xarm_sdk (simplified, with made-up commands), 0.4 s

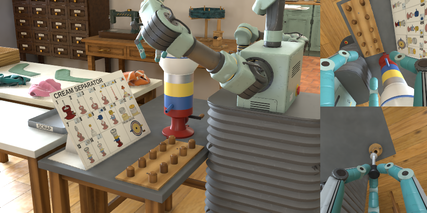R 258 -424 143, 0 0 -100, -81 -58 0, 15, tips 0 -15 146, 14 8 146, -14 8 146. L 371 256 382, 0 0 -100, 98 19 0, 67, tips 0 42 146, 36 -21 146, -36 -21 147. Base. Camera -326 1525 675, 45 -84 -32, -88 -47 0
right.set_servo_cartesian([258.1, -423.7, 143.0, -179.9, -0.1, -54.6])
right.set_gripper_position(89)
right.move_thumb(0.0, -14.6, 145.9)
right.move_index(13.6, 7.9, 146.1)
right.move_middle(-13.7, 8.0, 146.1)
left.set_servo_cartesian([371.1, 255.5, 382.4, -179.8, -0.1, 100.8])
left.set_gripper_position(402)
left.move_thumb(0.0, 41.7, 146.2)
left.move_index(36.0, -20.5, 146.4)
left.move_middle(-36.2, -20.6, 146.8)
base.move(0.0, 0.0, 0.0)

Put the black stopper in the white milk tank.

right.set_servo_cartesian([278.3, -363.5, 227.8, -180.0, 0.0, -54.6])
right.set_gripper_position(1)
right.move_thumb(0.0, 4.7, 134.8)
right.move_index(-12.4, -6.5, 128.0)
right.move_middle(12.3, -6.5, 128.0)
left.set_servo_cartesian([371.5, 255.7, 382.2, -179.7, 0.0, 100.8])
left.set_gripper_position(405)
left.move_thumb(0.0, 41.9, 146.3)
left.move_index(36.3, -20.2, 146.4)
left.move_middle(-36.5, -21.2, 146.8)
base.move(-0.1, 0.1, 0.0)
